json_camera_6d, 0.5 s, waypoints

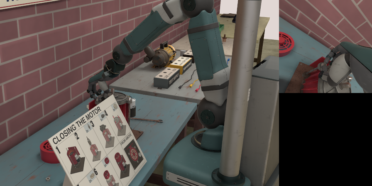R -165 31 1468, -2 94 35, -79 -23 57, 2, tips 18 34 106, 19 58 108, 7 44 77. Base. Camera 720, 2 -94 -34
{"arm": {"position": [-0.165, 0.031, 1.468], "rotation": [-0.610, 0.261, -0.748, -0.792, -0.227, 0.567], "gripper": 0.002, "thumb": [0.018, 0.034, 0.106], "index": [0.019, 0.058, 0.108], "middle": [0.007, 0.044, 0.077]}, "base": [0.000, 0.000, 0.000]}

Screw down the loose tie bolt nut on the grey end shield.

{"arm": {"position": [-0.165, 0.031, 1.468], "rotation": [-0.609, 0.260, -0.749, -0.793, -0.226, 0.566], "gripper": 0.007, "thumb": [0.011, 0.032, 0.105], "index": [0.026, 0.061, 0.107], "middle": [0.007, 0.044, 0.077]}, "base": [0.000, 0.000, 0.000]}
